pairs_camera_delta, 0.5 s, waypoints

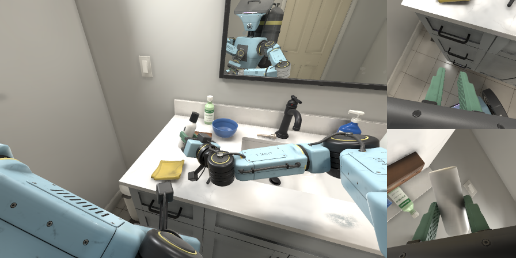R -19 25 595, -44 -37 82, -84 -15 -52, 40. L -67 228 347, -17 38 91, 96 26 7, 22. Camera 471, 0 -85 -53

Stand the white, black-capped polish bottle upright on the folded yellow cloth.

R: position x=-50 y=+45 z=-14 rotation rx=+9.9 ry=-5.4 rz=-17.4 grip=-8 | L: position x=+0 y=+0 z=+0
